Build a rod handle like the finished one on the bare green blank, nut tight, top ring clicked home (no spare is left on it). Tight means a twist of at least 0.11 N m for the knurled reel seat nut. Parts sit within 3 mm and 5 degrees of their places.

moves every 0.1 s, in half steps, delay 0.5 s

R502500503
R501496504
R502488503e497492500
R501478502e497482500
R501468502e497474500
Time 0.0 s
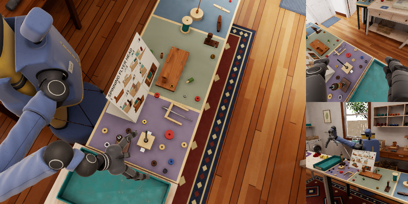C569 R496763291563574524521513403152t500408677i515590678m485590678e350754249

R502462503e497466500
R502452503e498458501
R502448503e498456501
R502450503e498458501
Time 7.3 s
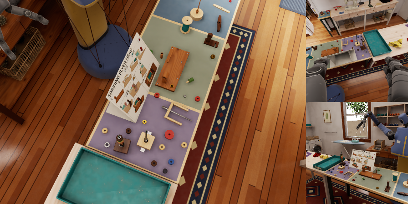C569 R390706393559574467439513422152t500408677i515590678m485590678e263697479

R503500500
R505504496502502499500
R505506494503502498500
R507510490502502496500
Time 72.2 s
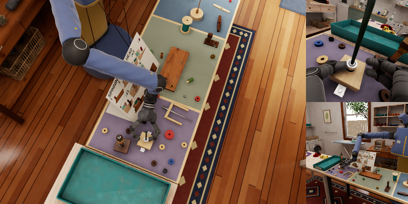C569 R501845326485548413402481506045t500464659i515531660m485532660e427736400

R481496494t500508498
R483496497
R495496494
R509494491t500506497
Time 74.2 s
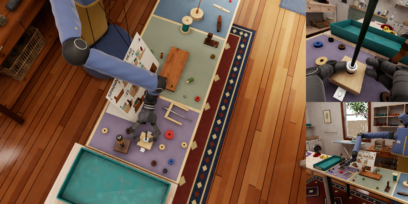C569 R501845324485548414402481507045t500464659i515531660m485532660e427736399

R493496490t500509497
R505494489
R522494506
R533496528t500501499
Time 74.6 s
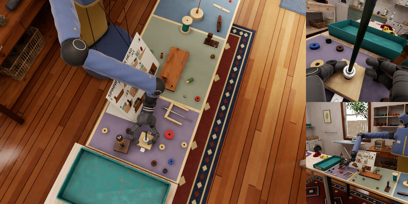C569 R499845321485548414402481507045t500464660i515531660m485532660e425736399

R524498547t500498500
R507496554t500498500
R495496538t500498500
R495496514t500498500
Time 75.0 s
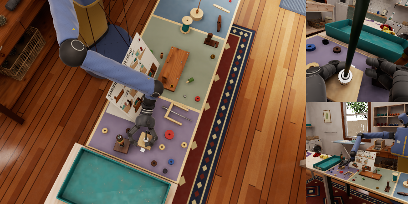C569 R498845318484548414402481507037t500472658i515531660m485532660e426736399

hold
Rt500499500
hold
hold
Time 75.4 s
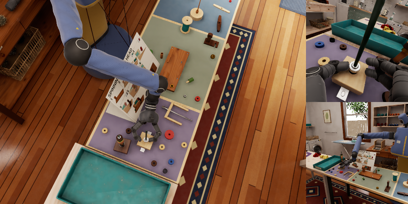C569 R502845327485548414402481507039t500469658i515531660m485532660e429736400

hold
R501496504
hold
hold
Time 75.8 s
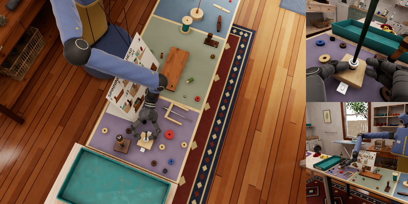C569 R502845328485548414402481507042t500467658i515531660m485532660e429737400

hold
R500496497504492502500t500501500
R504496492509482506500t500503500i500498500m500498500
R504496485513476508500t500504500i500497500m500497500
R505496484514472509500t500501500i500499500m500499500e429488484
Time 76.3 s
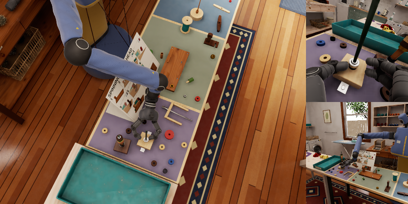C569 R502845328485548414402481507042t500467658i515531660m485532660e429737400

R506496488513472508500t500502500i500498500m500498500e423504482
R505496489509478506500t500503499i500498499m500498499e437516484
Re464514494
R500496500503496500500i500498499m500498499
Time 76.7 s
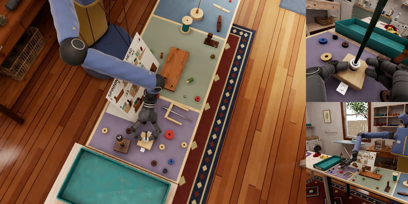C569 R503845325493553416403476492037t500470658i515529660m485530660e422733398

Rt500502500i500498500m500498500
hold
Rt500497501i500501501m500500501
Rt500496501
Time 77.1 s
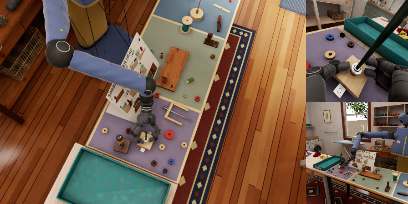C569 R505845323501558418406473480033t500472657i515528659m485528659e410734395

R498498501t500496502m500501501
R498498501
hold
hold
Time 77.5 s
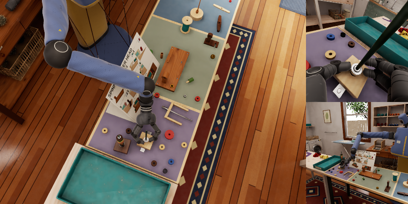C569 R504845323502559419406474479032t500472658i515526659m485527659e409734395

Rt500510499i500492500m500492500
Rt500514499i500489500m500488500
Ri500488500m500488500
Rt500499499i500502500m500501500
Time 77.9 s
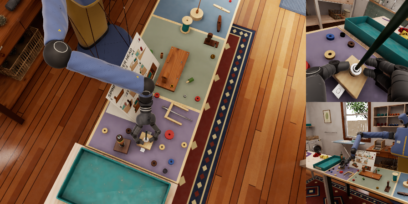C569 R504845323502559419406474479035t500470659i515527660m485527660e409734395

Rt500502496i500502499m500498497
Rt500507494i500499497m500494495
Rt500510494i500494497m500493496
Ri500495497
Rt500512495i500494498m500490496
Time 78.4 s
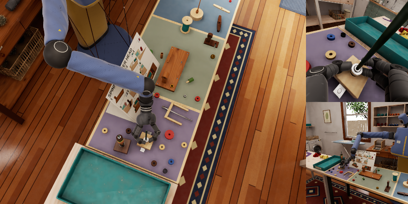C569 R505845323502559419406474479019t500477660i515517660m485521661e409734395

hold
hold
hold
Rm500489496
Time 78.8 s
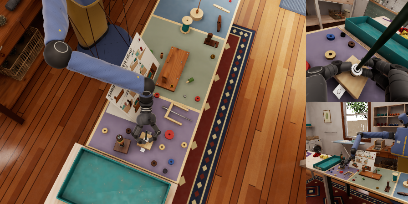C569 R505846323502559419406474479018t500477657i515516657m485520659e409734395

R494496502500506500500
R494496502500518500500
R496496501500526500500
R497496502500530500500
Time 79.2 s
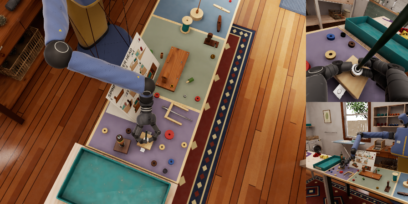C569 R505846323502559419406474479015t500478658i515511656m485520659e410734395

R495496504498532501500
R494496502498532501500
R494496505500532500500e578522525
R494498505500532500500e588512530
R496498508498532501500t500511496m500489494e598494540
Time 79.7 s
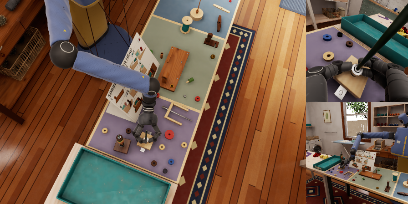C569 R505846323489559420404474494015t500478658i515511656m485521660e420737397

R496496508498530501500t500510496e608486548
R499496508500524500500e588490543
R499494508500512500500
hold
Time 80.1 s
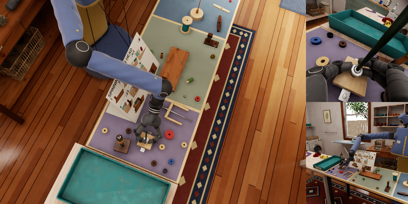C569 R504846322473559424404474514015t500478658i515511656m485520660e436740403

Rt500512496i500498501m500486493
hold
hold
hold
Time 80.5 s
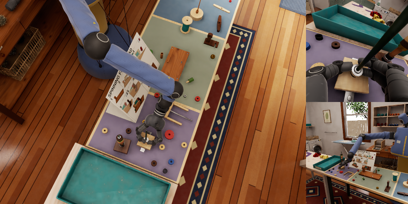C569 R503846322459559430409474532014t500479658i515511656m485521661e451736410

R500496503t500511495i500499499m500485491
hold
hold
hold
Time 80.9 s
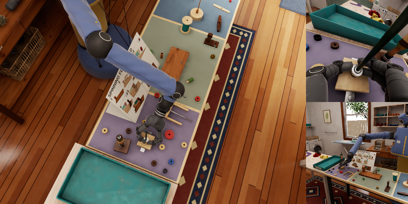C569 R503846323459559430409474532013t500480659i515510656m485521661e451736410

R500496503
hold
hold
hold
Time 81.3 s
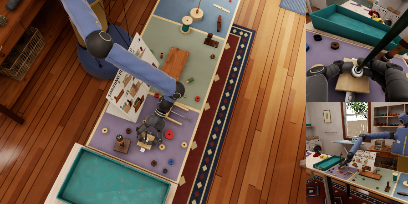C569 R503846322459558430409474532012t500481658i515509656m485521661e451737410

R500496503
hold
Rt500509497m500483491
hold
Rt500507497m500486493
Rt500503499m500494498
Rt500499500i500501500m500501500
Rt500498500i500502500m500502500
Rt500497499i500504500m500503499
Rt500496499i500505500m500503499
Rt500488500i500516502m500510499
Ri500517503m500508499
Rt500493501i500514503m500504499
Ri500508502
hold
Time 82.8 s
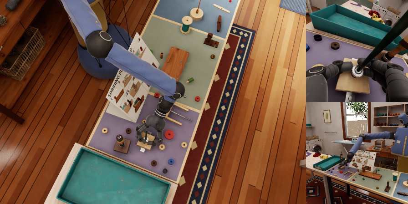C569 R503846322459559430409474532018t500478658i515511656m485525661e452737410

Ri500502501
hold
hold
hold
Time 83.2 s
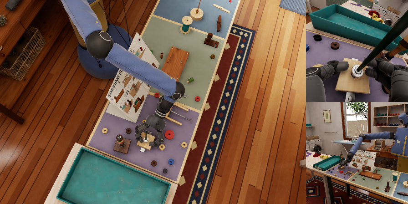C569 R503846322459559430409474532041t500467658i515528659m485532660e452737410

hold
hold
hold
R501494504
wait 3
R497496507500490500500t500501500
R497496510500480500500t500504499i500498499m500497499
R496496508500472500500t500504500i500497500m500497500
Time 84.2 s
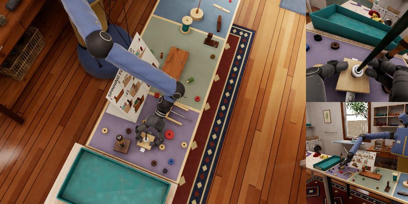C569 R503846322459559430409474532042t500467659i515531660m485532660e452737410

R499496506500468500500t500503499i500498500m500498500
R500496503500466500500t500507497i500495498m500495498
R501496502500464500500t500500499i500499500m500499500e423484472
R500498503500464500500t500503499i500496499m500496499e409504467
R498496501499466498500t500499502i500500501m500499501e405512467
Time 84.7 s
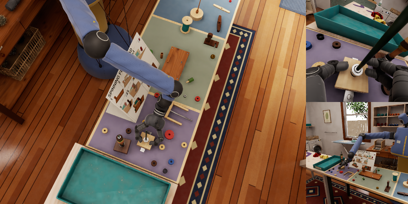C569 R503846323468558425406473520037t500470658i515530659m485530660e444732407

R498496501499470498500t500498502i500501501m500500501e408518472
R500496503502476499500t500497502e420520479
R500496503t500497501
hold
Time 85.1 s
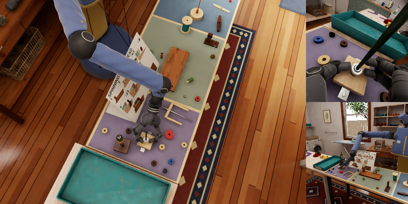C569 R504846323485558420404473498032t500473657i515527659m485528659e428728401

R500496503498498501500
R498496501
Rt500505500i500496500m500496500
Rt500507499m500495500
